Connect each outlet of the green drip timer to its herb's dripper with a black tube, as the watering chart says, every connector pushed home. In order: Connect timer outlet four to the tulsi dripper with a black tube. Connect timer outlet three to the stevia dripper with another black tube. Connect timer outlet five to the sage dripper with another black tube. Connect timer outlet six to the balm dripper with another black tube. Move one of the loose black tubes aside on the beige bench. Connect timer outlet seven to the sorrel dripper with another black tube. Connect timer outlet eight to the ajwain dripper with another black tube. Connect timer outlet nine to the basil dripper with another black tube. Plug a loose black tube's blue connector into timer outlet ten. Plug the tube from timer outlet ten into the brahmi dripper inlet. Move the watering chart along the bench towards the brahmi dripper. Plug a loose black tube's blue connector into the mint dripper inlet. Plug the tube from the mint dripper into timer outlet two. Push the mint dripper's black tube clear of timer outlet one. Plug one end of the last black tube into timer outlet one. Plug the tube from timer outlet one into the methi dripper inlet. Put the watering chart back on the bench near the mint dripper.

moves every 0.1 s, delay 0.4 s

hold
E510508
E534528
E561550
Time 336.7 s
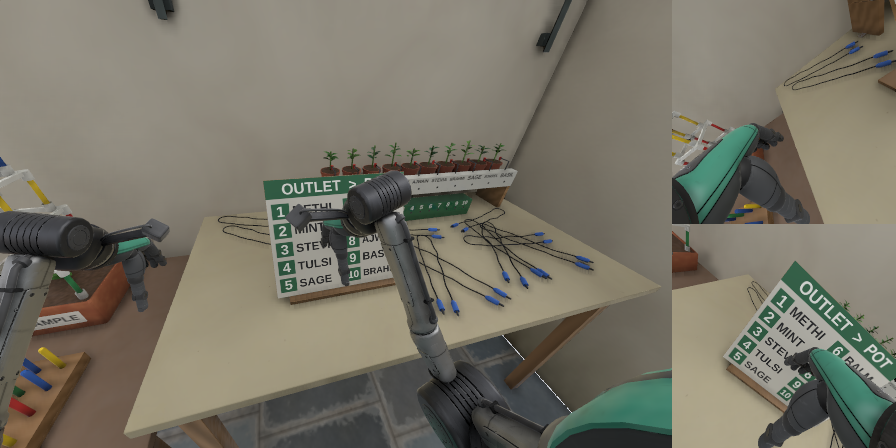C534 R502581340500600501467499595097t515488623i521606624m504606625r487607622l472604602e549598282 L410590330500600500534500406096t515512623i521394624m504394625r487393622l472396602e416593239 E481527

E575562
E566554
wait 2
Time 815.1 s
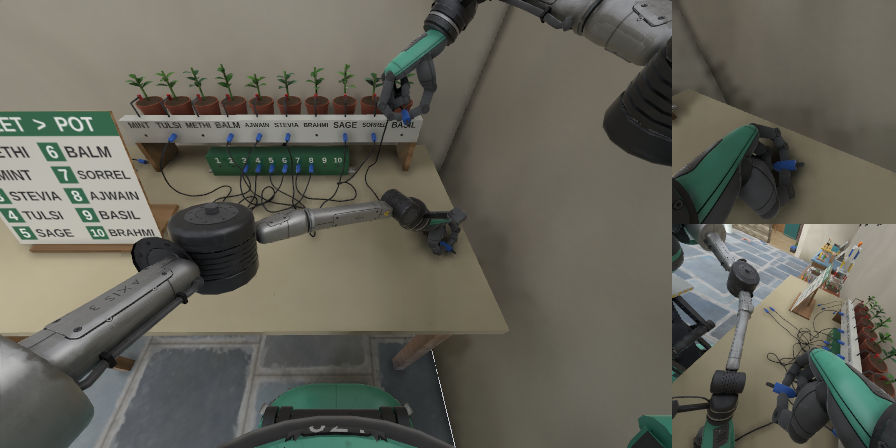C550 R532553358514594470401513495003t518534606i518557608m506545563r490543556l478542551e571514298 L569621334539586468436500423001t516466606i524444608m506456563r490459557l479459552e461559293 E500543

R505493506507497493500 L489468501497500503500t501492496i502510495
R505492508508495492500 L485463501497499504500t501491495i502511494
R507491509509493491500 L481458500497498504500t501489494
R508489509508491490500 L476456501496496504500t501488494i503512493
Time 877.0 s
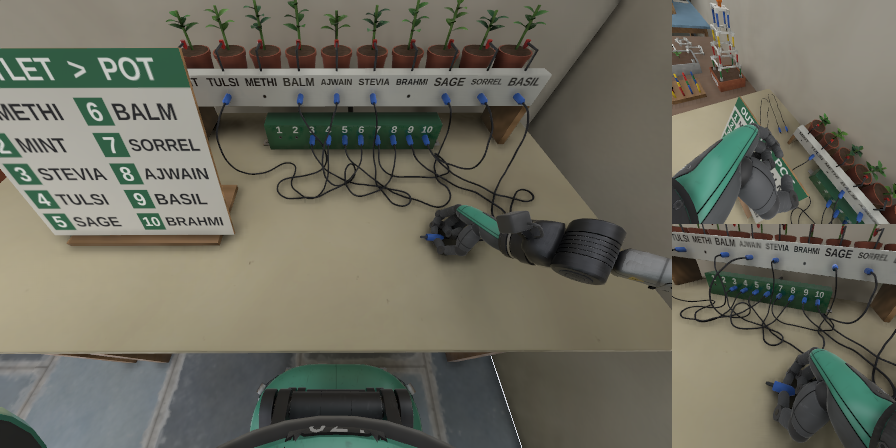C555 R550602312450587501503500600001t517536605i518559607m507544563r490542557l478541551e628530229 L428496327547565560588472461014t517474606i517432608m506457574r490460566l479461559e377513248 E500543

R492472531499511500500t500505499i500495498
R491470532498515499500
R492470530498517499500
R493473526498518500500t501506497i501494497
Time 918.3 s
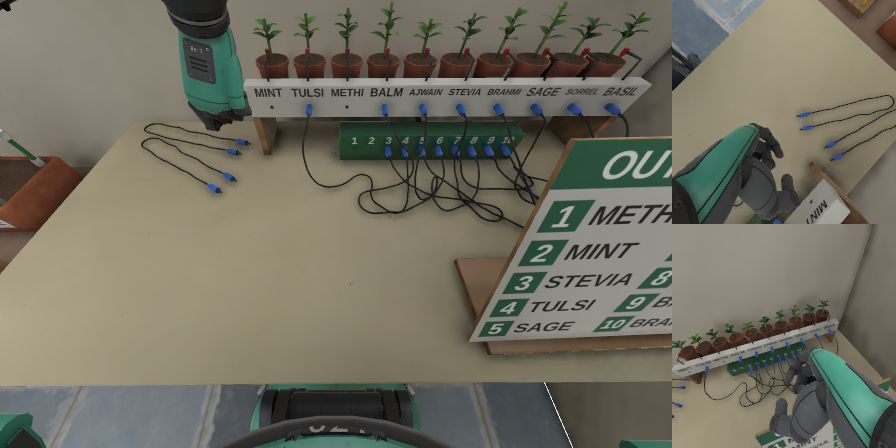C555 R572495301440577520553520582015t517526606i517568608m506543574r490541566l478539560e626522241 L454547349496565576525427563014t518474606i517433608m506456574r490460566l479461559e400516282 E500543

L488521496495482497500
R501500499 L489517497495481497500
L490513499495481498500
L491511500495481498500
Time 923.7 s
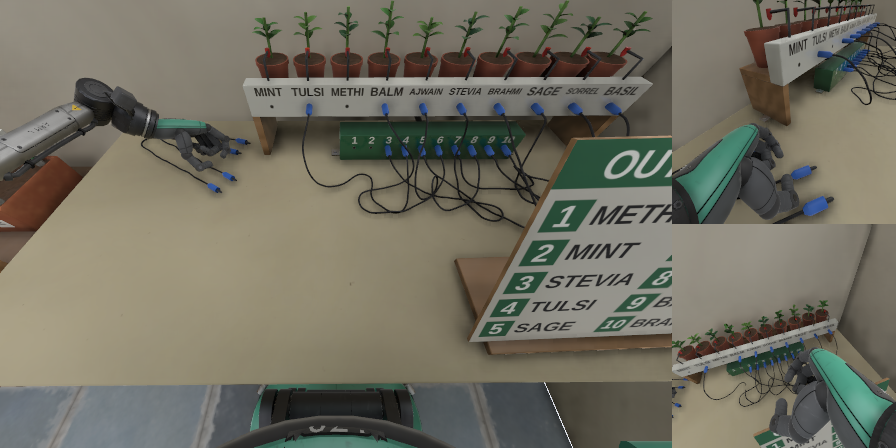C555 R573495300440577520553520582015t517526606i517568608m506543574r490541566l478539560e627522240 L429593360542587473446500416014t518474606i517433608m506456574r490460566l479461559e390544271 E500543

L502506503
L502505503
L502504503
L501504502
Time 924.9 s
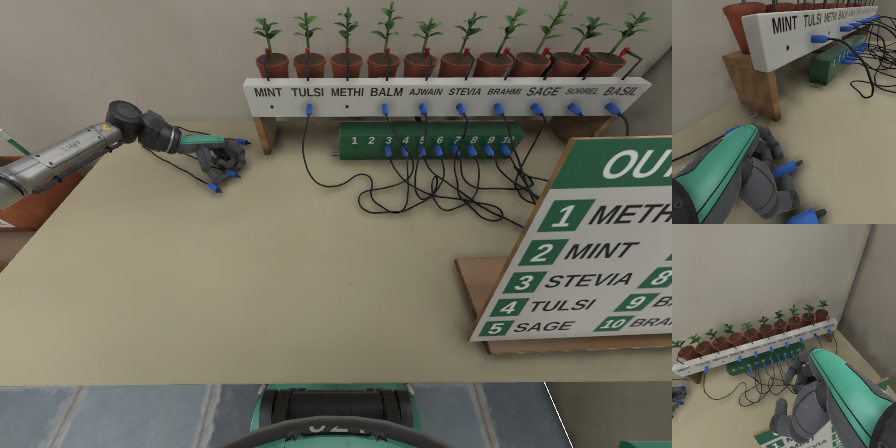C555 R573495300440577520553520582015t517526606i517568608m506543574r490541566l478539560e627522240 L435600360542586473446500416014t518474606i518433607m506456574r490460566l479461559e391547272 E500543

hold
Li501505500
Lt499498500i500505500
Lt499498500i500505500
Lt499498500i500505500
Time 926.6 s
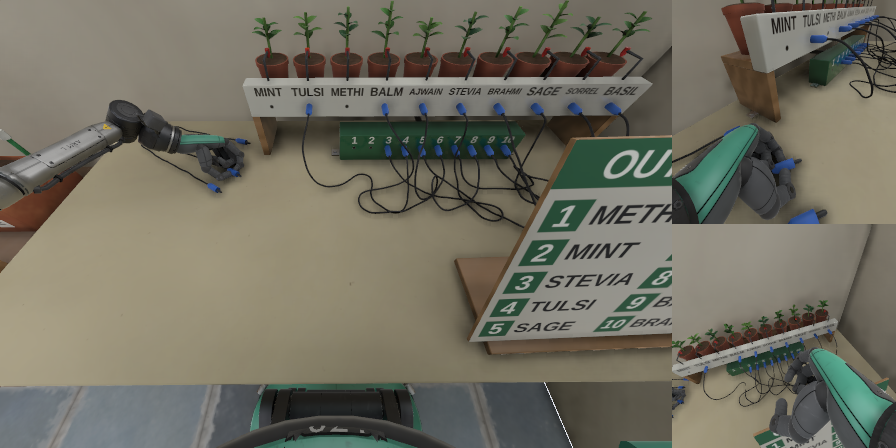C555 R573495300440577520553520582015t517526606i517568608m506543574r490541566l478539560e627522240 L435600360542587473446500416001t518466605i518443607m506456569r490460562l479460556e391547272 E500543

Lm500500497l500500498
hold
L499499499m500499498r499499499l500499499
L499495499
L500489499500500501500t501491495i502510494l500499499
L501483499500502502500t500495498i501507497r500499499l500499499
L501481497499507506500t500496498i501506497
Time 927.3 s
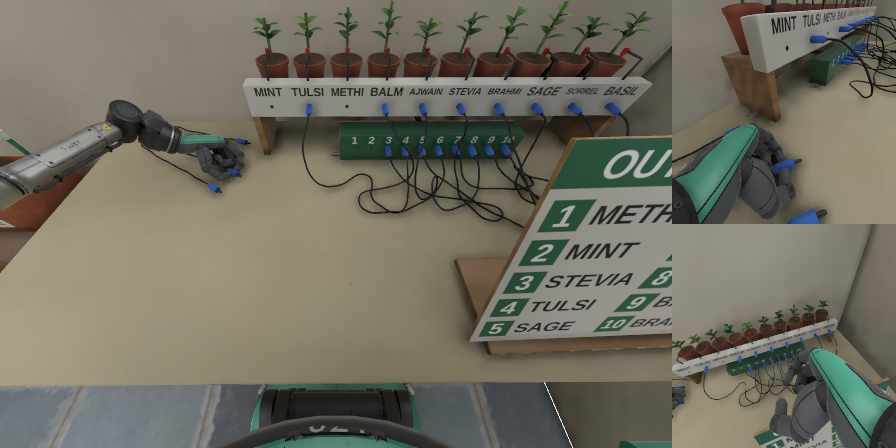C555 R573495300440577520553520582015t517526606i517568608m506543574r490541566l478539560e627522240 L435600360542587473446500416001t518466606i519443608m506456563r490459557l479459552e391547272 E500543

L502481496498512510500r500499499
L503483496499515511500
L503485496499517511500t501494497i501507496
L504486496499518510500t501495498i501506497
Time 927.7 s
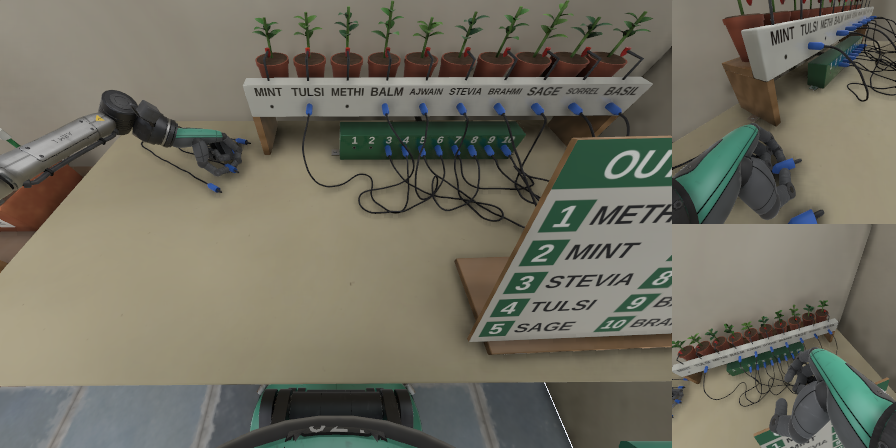C555 R573495300440577520553520582015t517526606i517568608m506543574r490541566l478539560e627522240 L435596359540587472444499417002t517466606i518443608m506455563r490458556l478458551e391545271 E500543

L504486496500518509500i501507496
L504488497500518508500i501506497
L504489497501518508500
L505490497501519507500
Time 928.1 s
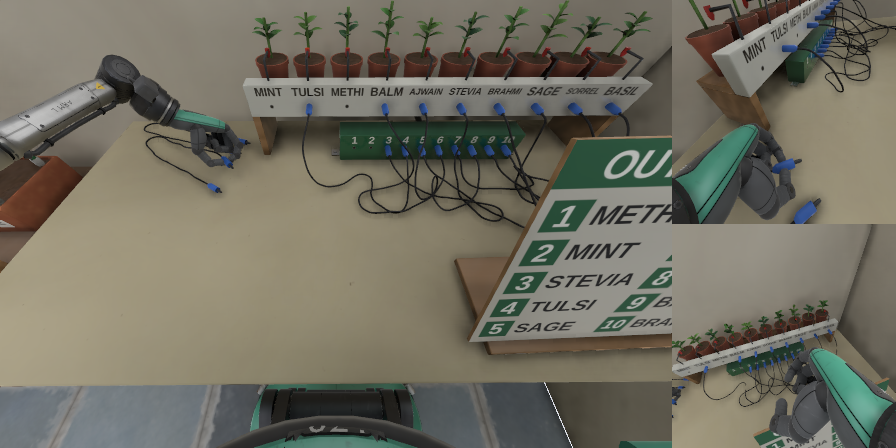C555 R573495300440577520553520582015t517526606i517568608m506543574r490541566l478539560e627522240 L435589357518591464428487432002t517466606i518443608m506455563r490457556l478458551e394540276 E500543

L505490497501519506500
L505490498501519506500
L505491498501518506500
L506491498502519505500
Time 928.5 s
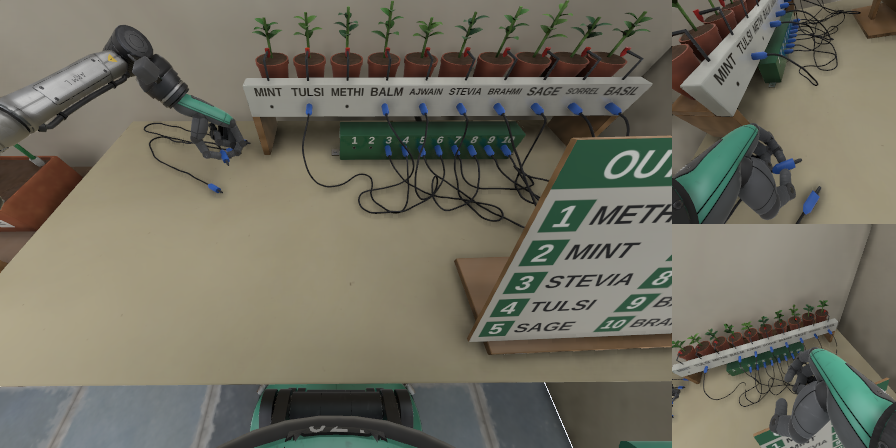C555 R573495300440577520553520582015t517526606i517568608m506543574r490541566l478539560e627522240 L436584356497593463415478452002t518466606i518443608m506455563r490457556l478458551e400536282 E500543

L505493497502518505500
L503495498501511503500
hold
hold
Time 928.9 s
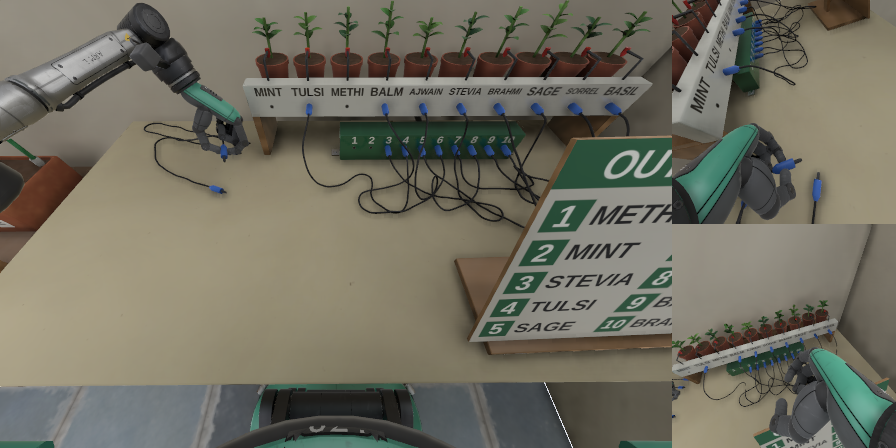C555 R573495300440577520553520582015t517526606i517568608m506543574r490541566l478539560e627522240 L437581355480592467407471476002t518466606i518443608m506455563r490457556l478458551e406533287 E500543

hold
hold
hold
hold
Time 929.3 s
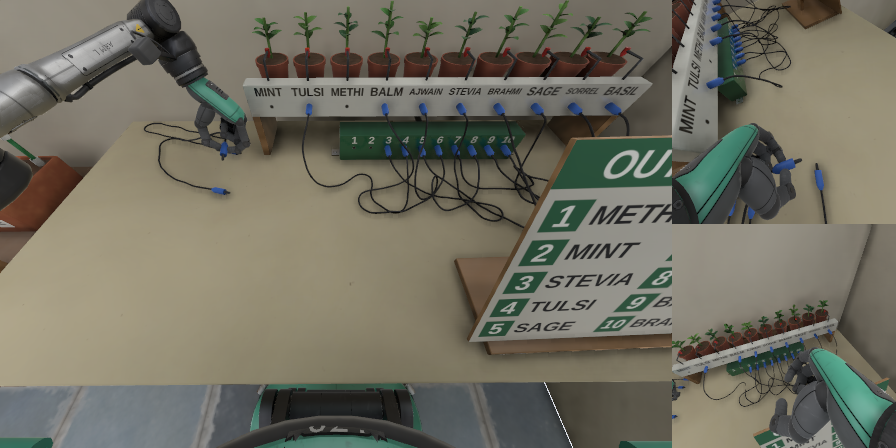C555 R573495300440577520553520582015t517526606i517568608m506543574r490541566l478539560e627522240 L438579355472592472406468489002t518466606i518443608m506455563r490457556l478458551e408532289 E500543

hold
L500499500500502500500
L502496499501508502500
L504494498502515503500
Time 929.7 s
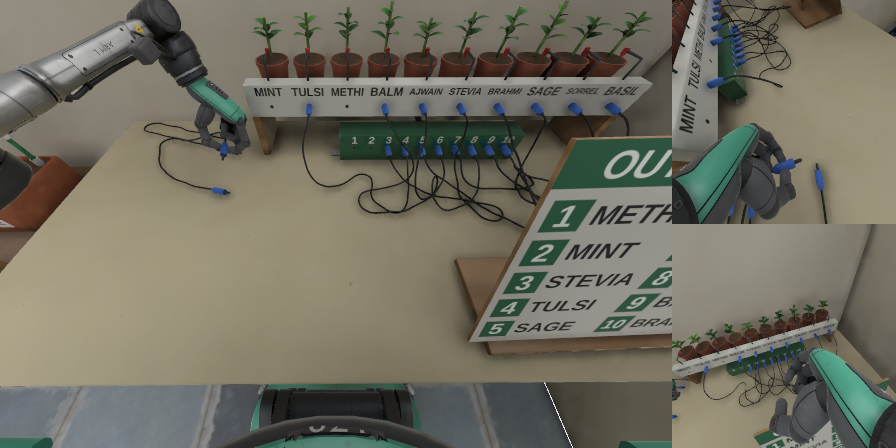C555 R573495300440577520553520582015t517526606i517568608m506543574r490541566l478539560e627522240 L438579355473592472406468489002t518466606i518443608m506455563r490457556l478458551e408532289 E500543

L506492498502519504500
L506493498502519504500
L505493498503519504500
L505493498503519503500
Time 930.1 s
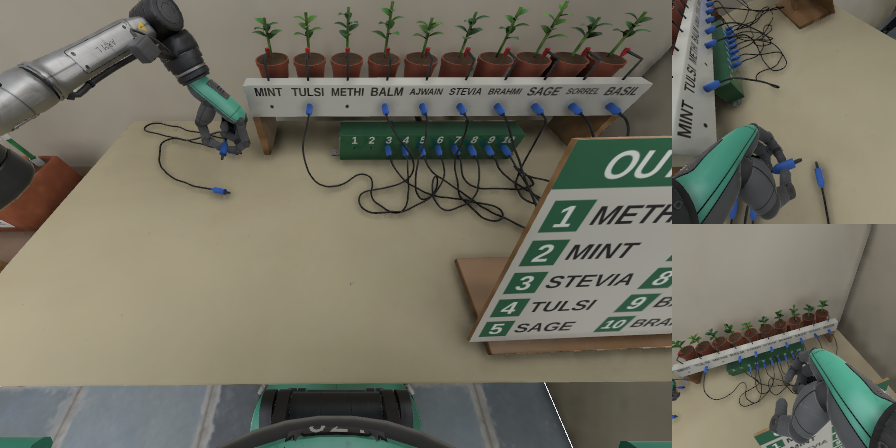C555 R573495300440577520553520582015t517526606i517568608m506543574r490541566l478539560e627522239 L438578354469592475406467496002t518466606i518443608m506455563r490457556l478458551e409531289 E500543

L505493498502519503500
L505494498502519503500
L506494498502520502500
L505494498503519502500
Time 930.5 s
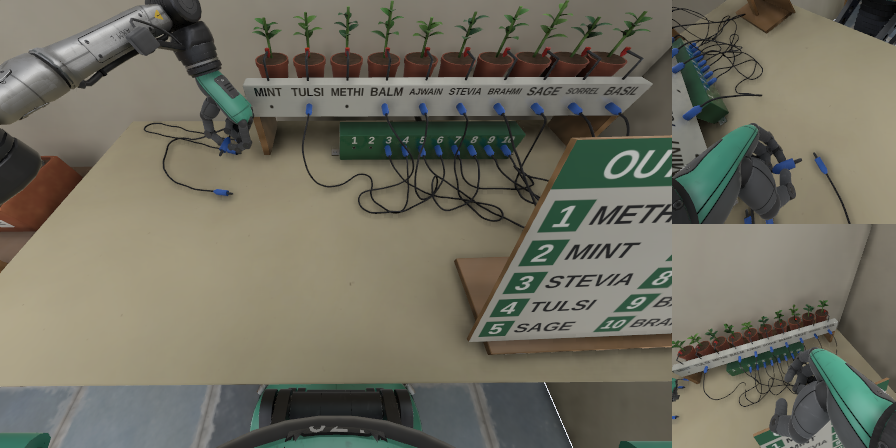C555 R573495300440577520553520582015t517526606i517568608m506543574r490541566l478539560e627522239 L440575354459590489410461520002t518466606i518443608m506455563r490457556l478458551e412529291 E500543

L505494498503519502500
L505495498502519502500
L505495499502519501500
L505495499502519501500
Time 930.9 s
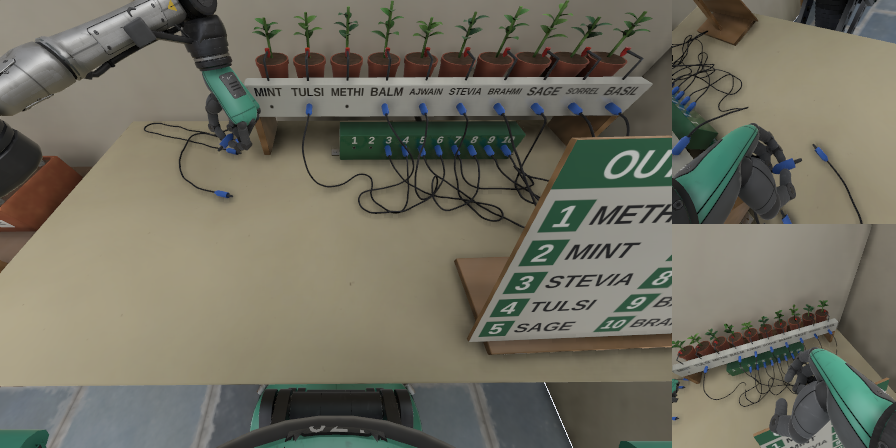C555 R573495300440577520553520582015t517526606i517568608m506543574r490541566l478539560e627522239 L442573354454589504421457543002t518466606i518443608m506455563r490457556l478458551e413527291 E500543

L505495499502519501500
L505495499502520501500
L505495498502520501500
L504496498502519501500
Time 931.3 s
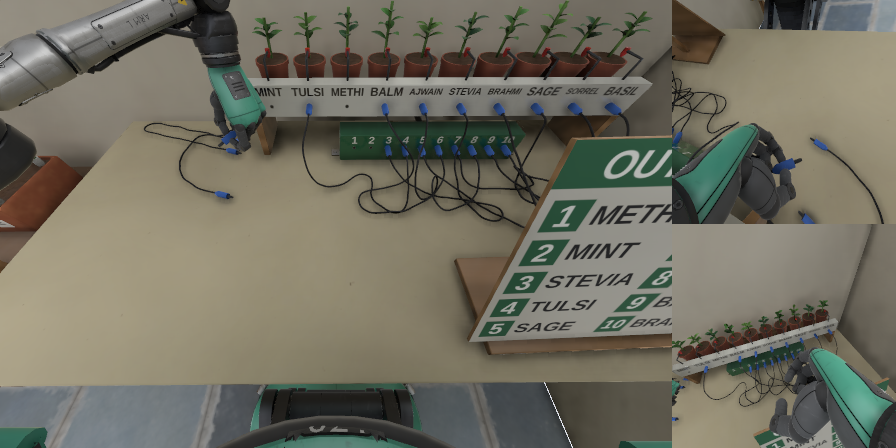C555 R573495300440577520553520582015t517526606i517568608m506543574r490541566l478539560e627522240 L444571354456587520436453562002t518466606i518443608m506455563r490457556l478458551e413526291 E500543

L504496499502519501500
L505496500502519500500
L505496500502519500500
L505496499502519500500e495494497
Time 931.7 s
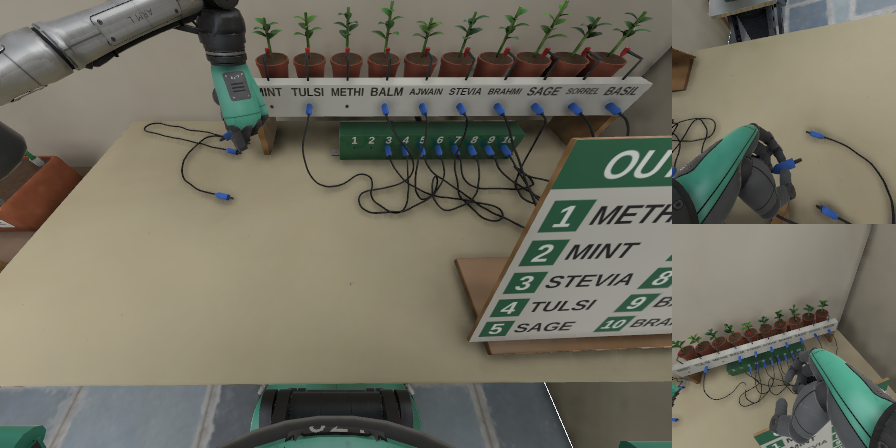C555 R573495300440577520553520582015t517526606i517568608m506543574r490541566l478539560e627522240 L447569354462586535457450576002t518466606i518443608m506455563r490457556l478458551e413525291 E500543

L504496499502520500500
L504496500502520500500t500494497
L504497500502519501500t500495497
L505497500501519501500
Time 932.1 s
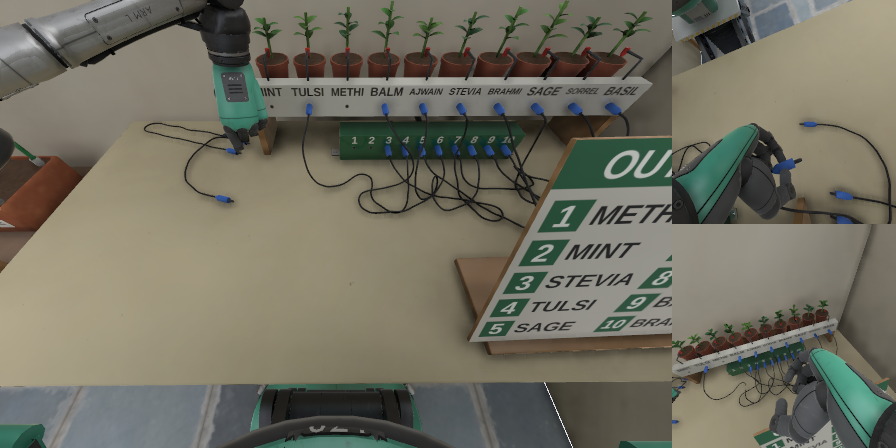C555 R573495300440577520553520582015t517526606i517568608m506543574r490541566l478539560e627522239 L449567355473584547480448583002t518466606i518443608m506455563r490457556l478458551e411524290 E500543

L505498500501519500500t501495497
L505498500501519500500
L505498500502520500500
L504498501502520501500
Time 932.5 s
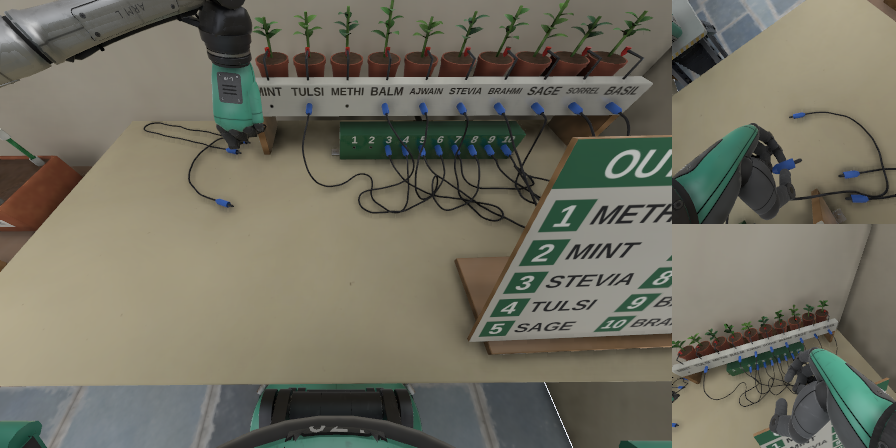C555 R573494300440577520553520582015t517526606i517568608m506543574r490541566l478539560e627522240 L452566355487583555505445583002t517466606i518443608m506455563r490457556l478458551e409522289 E500543

L504498501501519501500
L505498501501519501500
L505499502501519501500
L504499502501520501500
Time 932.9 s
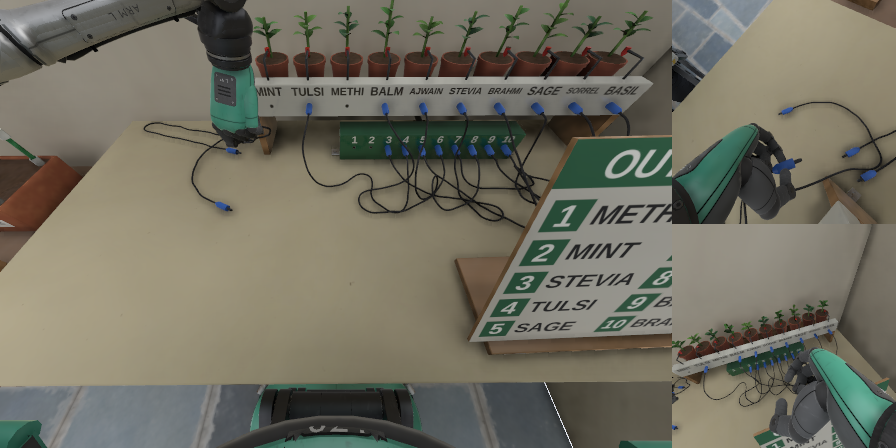C555 R573495300440577520553520582015t517526606i517568608m506543574r490541566l478539560e627522240 L454565355503581558529444577002t518466606i518443608m506455563r490457556l478458551e407522288 E500543

L504500502501520501500
L505500502502519501500
L505501502502519502500
L505501502502519502500
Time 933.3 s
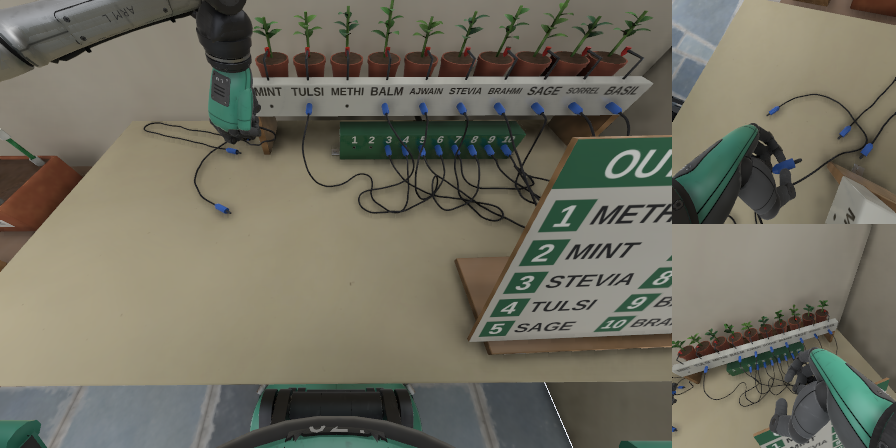C555 R573495300440577520553520582015t517526606i517568608m506543574r490541566l478539560e627522240 L457564356518581556550443565002t518466606i518443608m506455563r490457556l478458551e406521287 E500543

L505502503502519502500
L505503504503519503500
L504504505504519504500
L505504505504519504500
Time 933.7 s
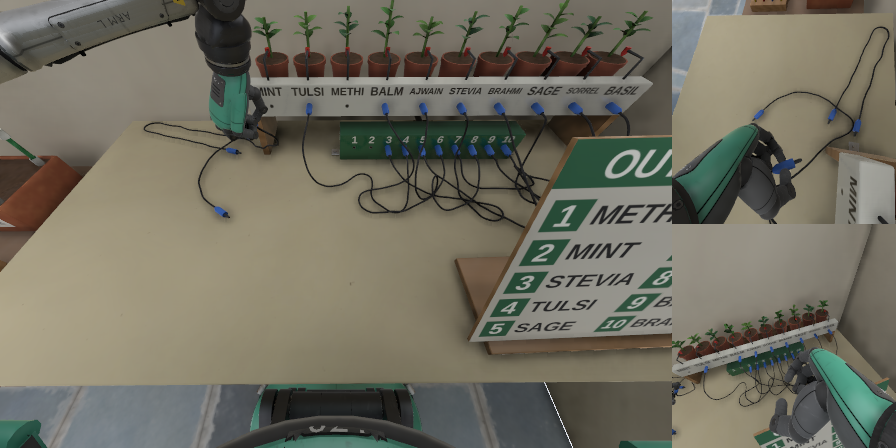C555 R573495300440577520553520582015t517526606i517568608m506543574r490541566l478539560e627522240 L459565357532580551568443547002t518466606i518443608m506455563r490457556l478458551e405522286 E500543

L505506505505518505500
L505508506506516505500
L503507505506511505500
L502505503504507504500
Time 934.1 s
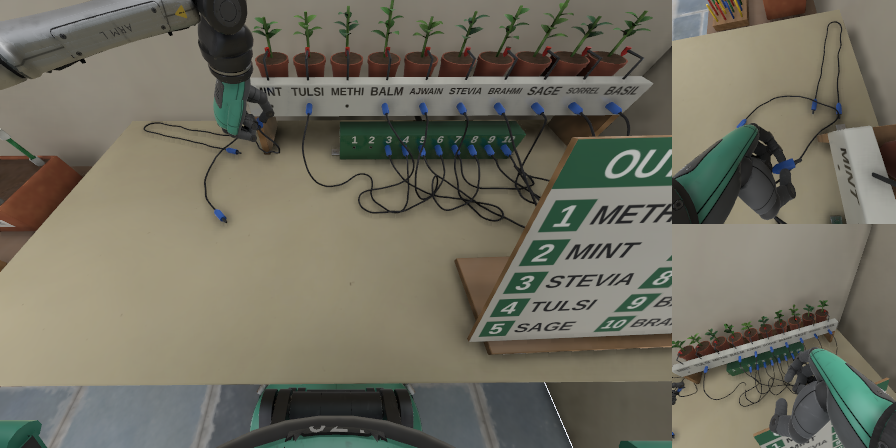C555 R573495300440577520553520582015t517526606i517568608m506543574r490541566l478539560e627522240 L462566358541580544580446524002t518466606i518443608m506455563r490457556l478458551e403522285 E500543

L501503501502503502500
hold
hold
hold
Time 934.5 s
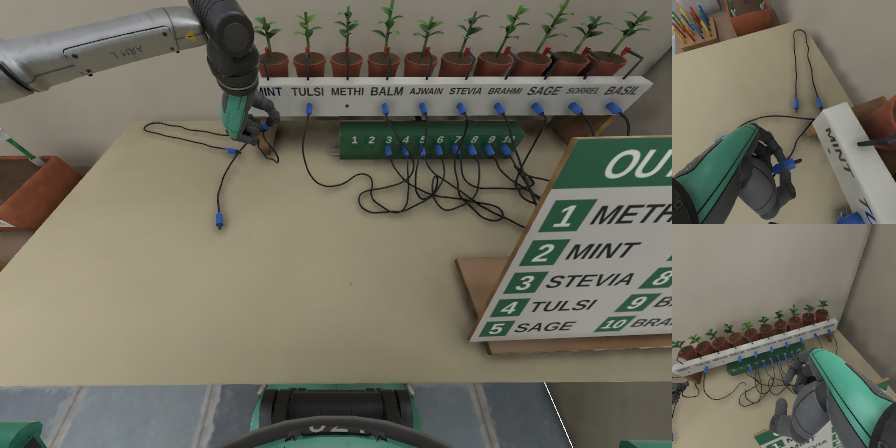C555 R573495300440577520553520582015t517526606i517568608m506543574r490541566l478539560e627522240 L464569361544580541587451503002t518466606i518443608m506455563r490457556l478458551e403523285 E500543

hold
hold
L499499500
hold
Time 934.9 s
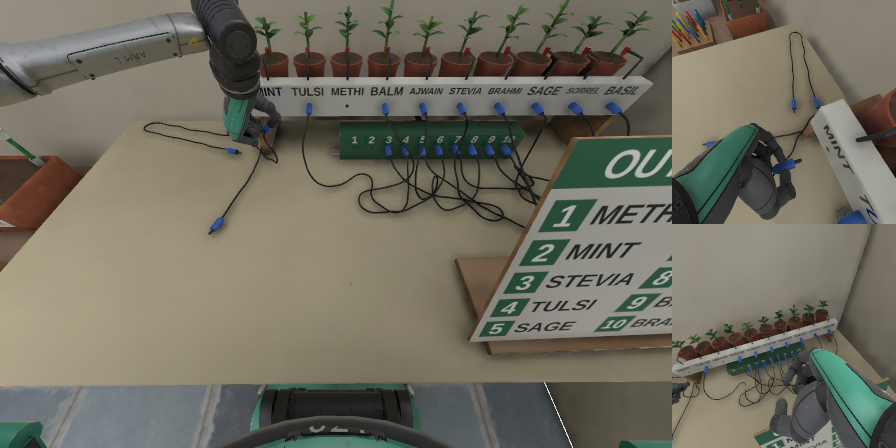C555 R573495300440577520553520582015t517526606i517568608m506543574r490541566l478539560e627522240 L464570361544580542588452501002t518466606i518443608m506455563r490457556l478458551e403523285 E500543

hold
L500500500
hold
hold
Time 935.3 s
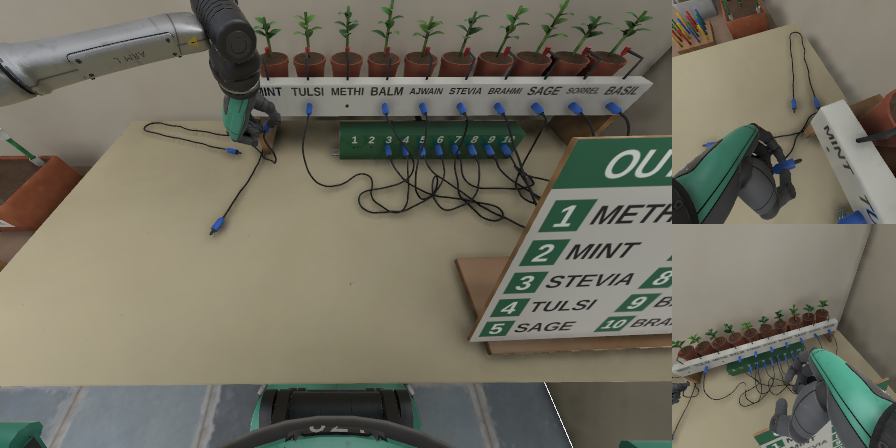C555 R573495300440577520553520582015t517526606i517568608m506543574r490541566l478539560e627522240 L463570361544580542588452501002t518466606i518443608m506455563r490457556l478458551e403523285 E500543

hold
hold
L500498505502500500500
L500497510503499500500
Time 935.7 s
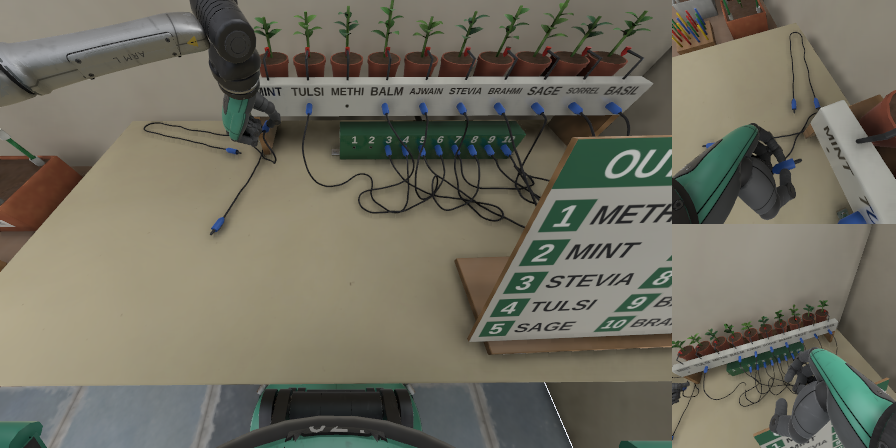C555 R573495300440577520553520582015t517526606i517568608m506543574r490541566l478539560e627522240 L463570361544580542588452501002t518466606i518443608m506455563r490457556l478458551e403523285 E500543

L501496513503498500500
L501496513503498500500e507495504
L501496513504499500500
L500496512503499500500
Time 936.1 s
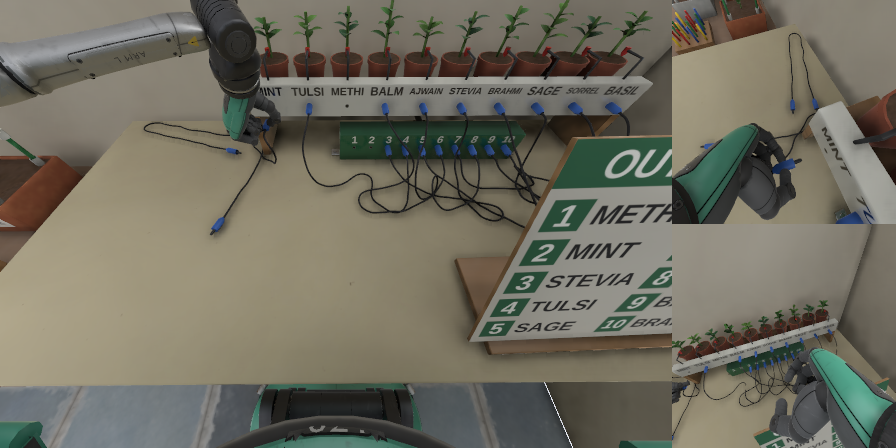C555 R573495300440577520553520582015t517526606i517568608m506543574r490541566l478539560e627522240 L463569362544579543588452500002t518466606i518443608m506455563r490457556l478458551e403523285 E500543

L500498509502499500500
L500499507
L500500506
L500500505
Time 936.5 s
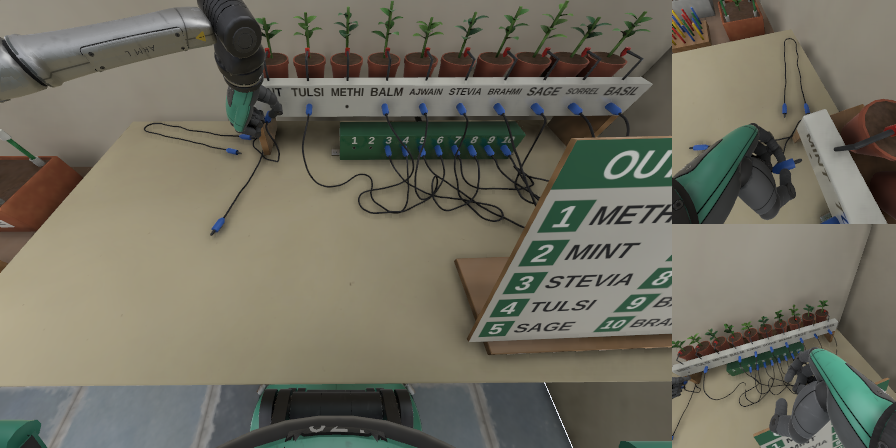C555 R573495300440577520553520582015t517526606i517568608m506543574r490541566l478539560e627522240 L464568368543577547588452500002t518466606i518443608m506455563r490457556l478458551e405522287 E500543

L501499504
L501499504
hold
Lt500494497i501507497
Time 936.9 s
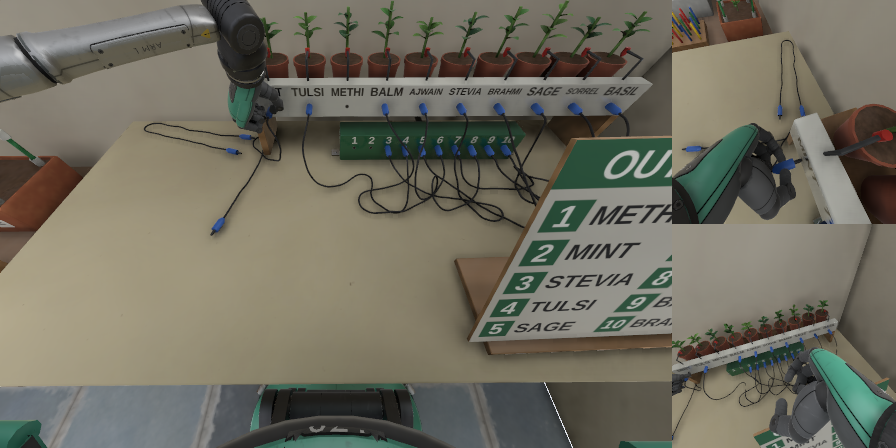C555 R573495300440577520553520582015t517526606i517568608m506543574r490541566l478539560e627522239 L464568371542577548588452500002t518466606i518443608m506455563r490457556l478458551e407522288 E500543

Lt501492496i502508496
Lt501491495i502509495
Lt502488494i503512493
L501499504t502482489i503518488m500500501r500500501l500501501
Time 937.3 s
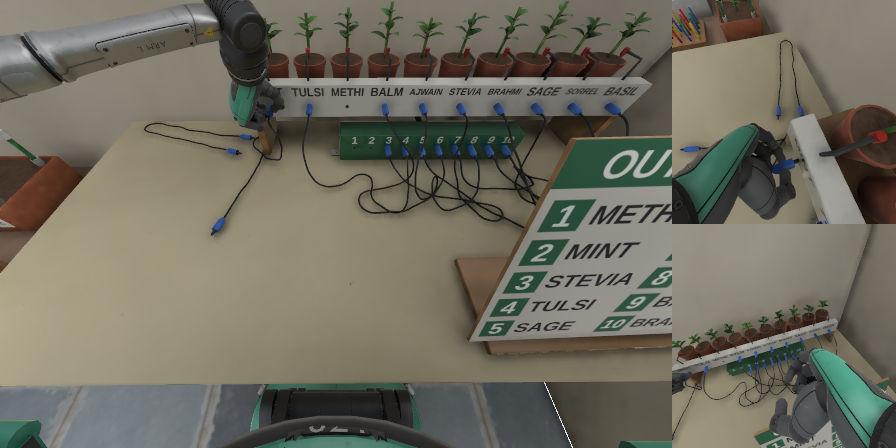C555 R573495300440577520553520582015t517526606i517568608m506543574r490541566l478539560e627522240 L464568372542577549588452500002t518466606i518442608m506455563r490457556l478458551e408522288 E500543

L502498506t503480488i502521485
L504497507t504480487i498523483
L504498507m500500499r500499499l501500500
L503499508t505480488
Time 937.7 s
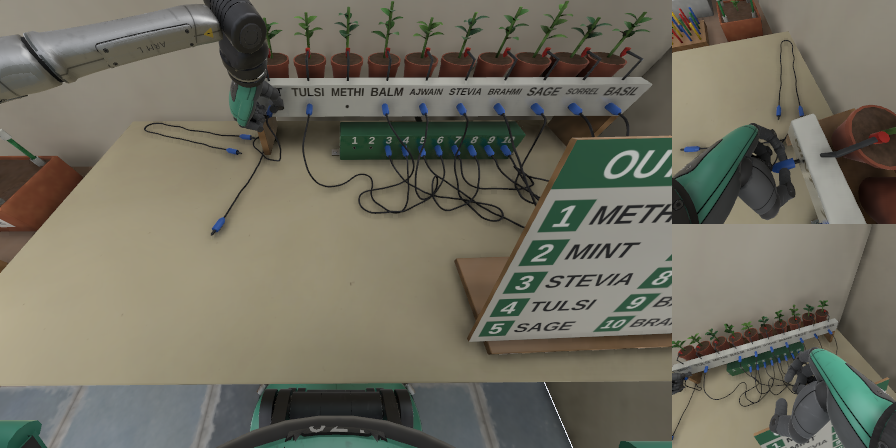C555 R573495300440577520553520582015t517526606i517568608m506543574r490541566l478539560e627522240 L464568372542577548588452501002t518465605i524442609m506455563r490457556l478458551e408522288 E500543

L502498509i505523484
L502498510
L502498510
L502498509
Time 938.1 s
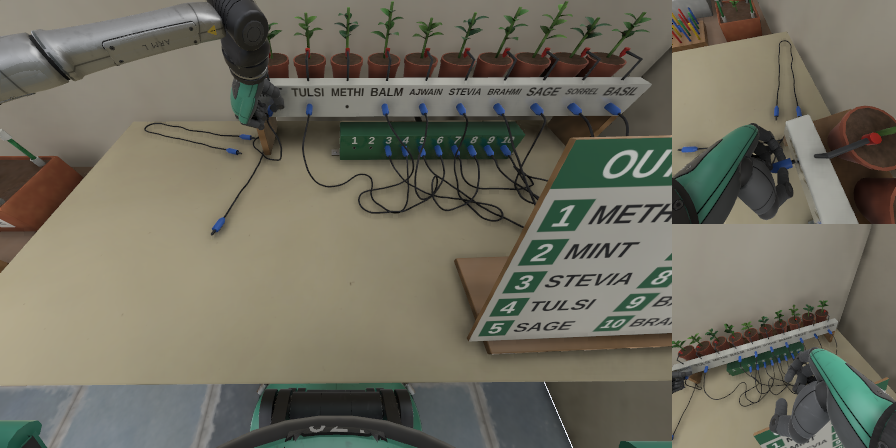C555 R573495300440577520553520582015t517526606i517568608m506543574r490541566l478539560e627522240 L464568374542577548588452501000t516464604i519441609m506455563r490457556l478459551e410522289 E500543

hold
hold
hold
hold
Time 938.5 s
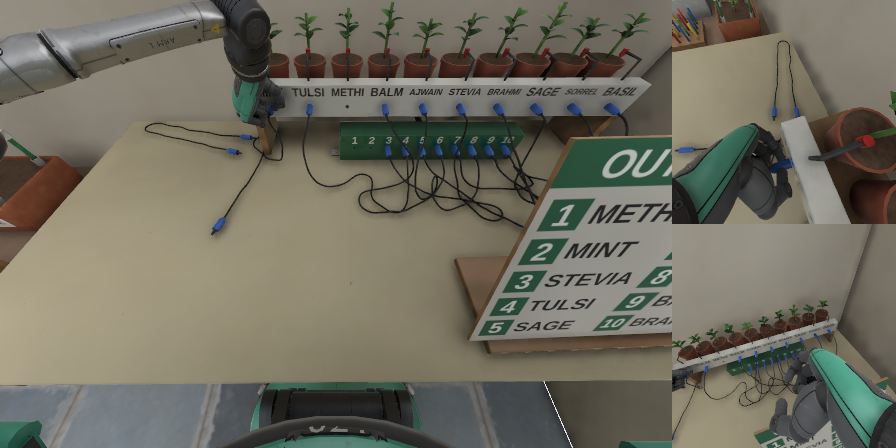C555 R573495300440577520553520582015t517526606i517568608m506543574r490541566l478539560e627522240 L464568376542577548588452501000t514463604i518441609m506455562r490457556l478459551e411522290 E500543

L502498504
L501498501
L500499499
L500499498
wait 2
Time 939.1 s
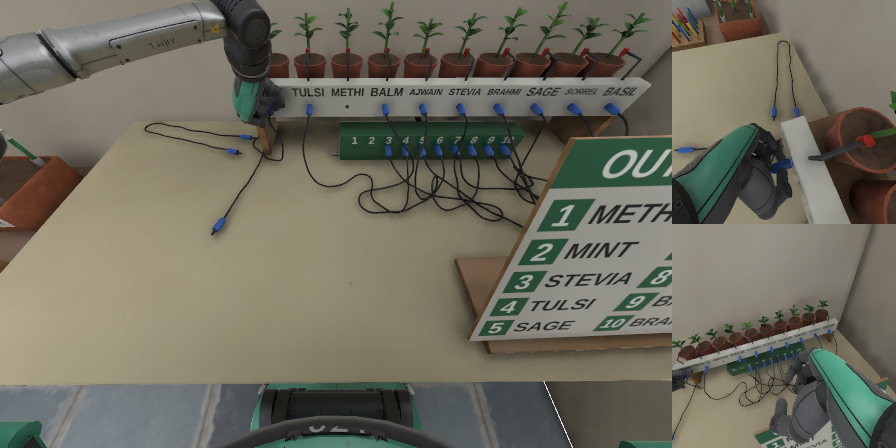C555 R573495300440577520553520582015t517526606i517568608m506543574r490541566l478539560e627522240 L464568376542577549588452501000t515464604i518441609m506455562r490457556l478459551e411522290 E500543

Lt503484491i504518489
Lt501494497i501507497
Lt500501500i500500501
Lt500501500i500499500
Lt500502500i500499499
Lt500503500i500499499
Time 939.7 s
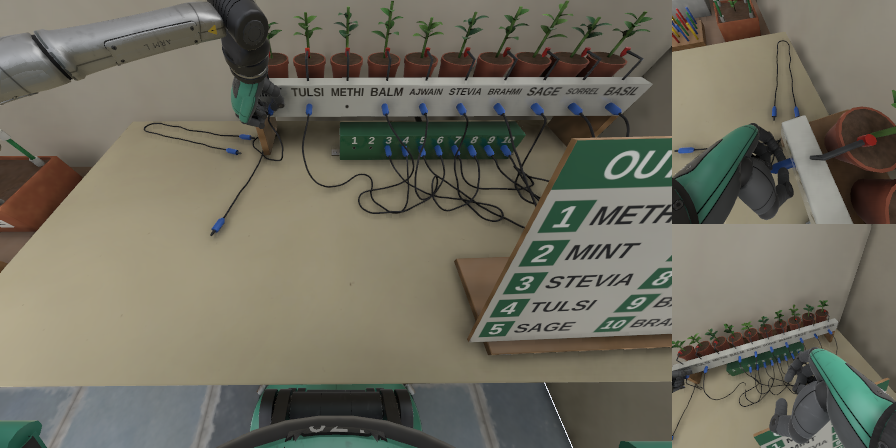C555 R573495300440577520553520582015t517526606i517568608m506543574r490541566l478539560e627522239 L464568375542577549588452500000t516464605i518442609m506455562r490457556l478459551e410522289 E500543

Lt500506500i499494499m500500502r500501501l500501501
Lt501508500i499491498m500501506r500501502l500501504
Lt501505501m500501508r500502506l500501503
Li500497499m500501507r500501504l501501506
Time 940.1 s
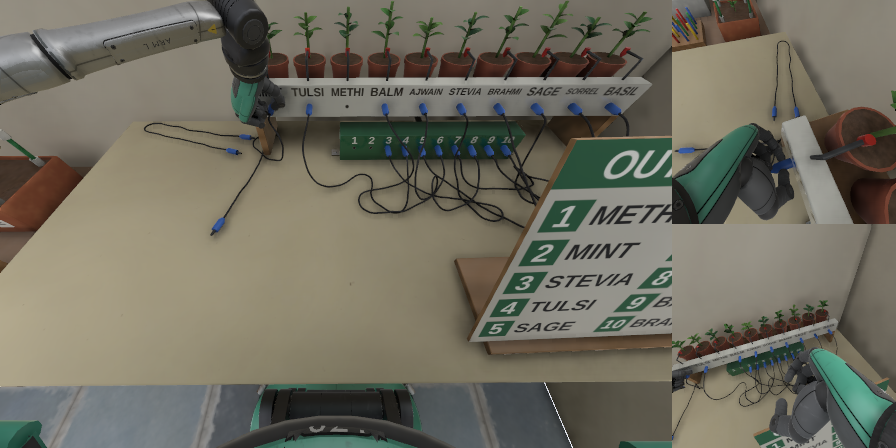C555 R573495300440577520553520582015t517526606i517568608m506543574r490541566l478539560e627522239 L464568375542577549588452500004t516466605i518439609m506455562r490457556l478459551e410522289 E500543

L499499499t501500501i500501500m500500506r500503504
L498497498r500502504l501501504
L497494497l500500502
L495490494m500500501
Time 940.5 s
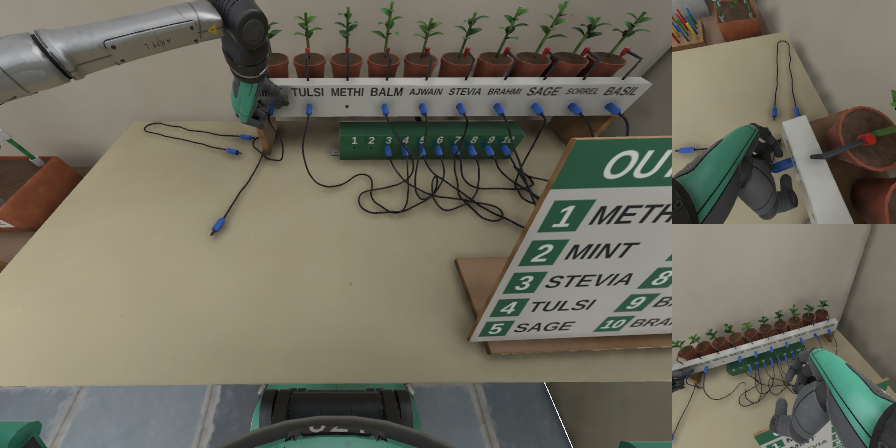C555 R573495300440577520553520582015t517526606i517568608m506543574r490541566l478539560e627522239 L464568375542577549588452500015t516474606i517431607m506456569r490459560l478460554e410522289 E500543

L494487492r500499501
L493486489498499499500r500499501
L493486487495498497500r500499501
L494486484492494494500r500500501
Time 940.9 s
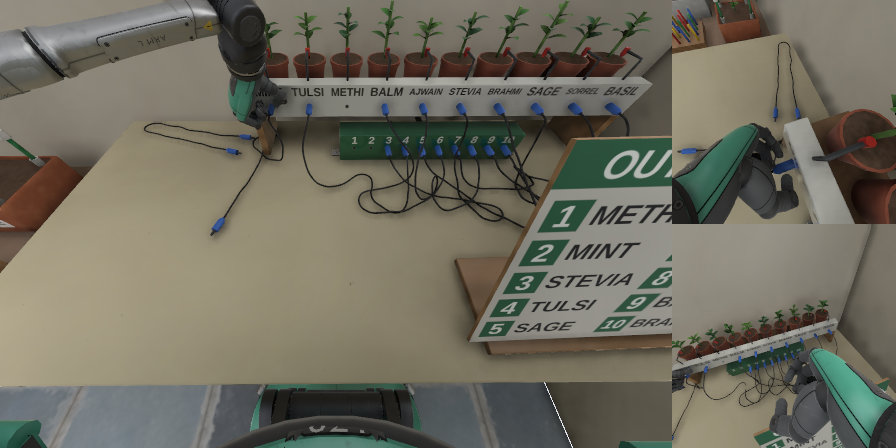C555 R573495300440577520553520582015t517526606i517568608m506543574r490541566l478539560e627522239 L463566374542577549588452500014t517473606i517432607m506456574r490461564l479461559e409522289 E500543

L495488481489490492500
L496491480489487492500
L495495481491485493500
L495497482493483494500
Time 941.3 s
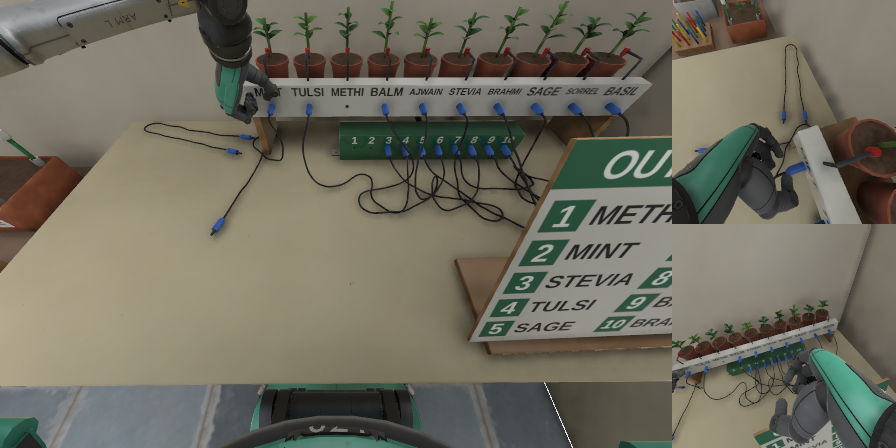C555 R573495300440577520553520582015t517526606i517568608m506543574r490541566l478539560e627522239 L461560369543577546586449504014t517473606i517432607m506457574r490460565l479461559e406520287 E500543

L495499484494482495500
L496500485495482496500
L496502486496481497500
L496503487496481498500
